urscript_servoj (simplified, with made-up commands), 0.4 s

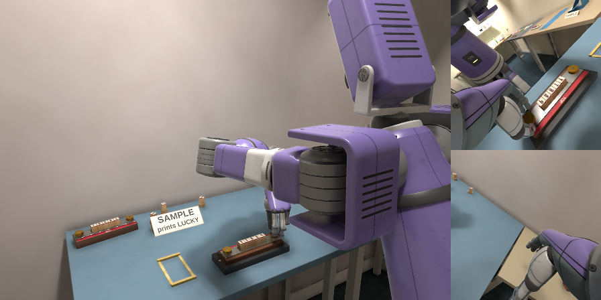R joints 25 81 11 126 -114 71 -144, 450 -351 184, 0 0 -100, 100 0 0, 96, tips 15 -12 123, 21 106 124, 4 106 125, -13 107 122. L joints 113 14 -104 83 116 -98 -128, 405 35 62, 1 0 -100, 96 -28 1, 30, tips 16 -24 124, 24 -69 125, 6 -70 126, -10 -40 66. Torso joints 406. Base. Camera -280 579 561, 84 -47 -27, -49 -87 -1
right: servoj([0.4329, 1.4055, 0.1996, 2.1986, -1.9916, 1.2425, -2.5185])
right: rq_move(0)
right: set_thumb([0.015, -0.012, 0.123])
right: set_index([0.021, 0.106, 0.124])
right: set_middle([0.004, 0.106, 0.125])
right: set_ring([-0.013, 0.107, 0.122])
left: servoj([1.9785, 0.2489, -1.8107, 1.4548, 2.0234, -1.7017, -2.2378])
left: rq_move(175)
left: set_thumb([0.016, -0.024, 0.124])
left: set_index([0.024, -0.069, 0.125])
left: set_middle([0.006, -0.070, 0.126])
left: set_ring([-0.010, -0.040, 0.066])
set_torso([0.406])
set_base([0.000, 0.000, 0.0000])

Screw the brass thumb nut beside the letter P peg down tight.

right: servoj([0.4326, 1.4058, 0.2017, 2.1997, -1.9912, 1.2442, -2.5182])
left: servoj([1.9429, 0.5081, -1.7568, 1.6122, 2.1224, -1.2999, -1.6136])
left: set_thumb([0.015, -0.024, 0.124])
left: set_middle([0.006, -0.070, 0.125])
left: set_ring([-0.010, -0.040, 0.065])
